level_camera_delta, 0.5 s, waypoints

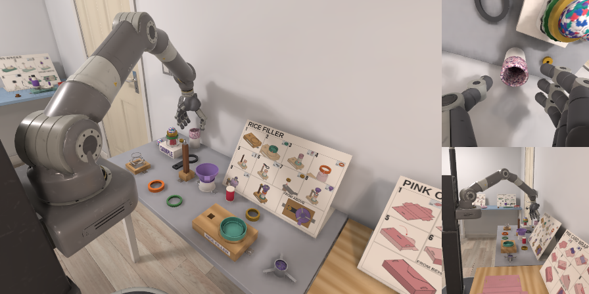R -129 518 1149, 10 98 18, -89 1 45, 81, tips 0 -53 176, 30 51 178, 0 51 178, -30 51 178. Camera 654, 2 49 87, 100 -3 0

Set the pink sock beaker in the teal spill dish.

R502514503501500500495t500504500i500496500m500496500r500496500
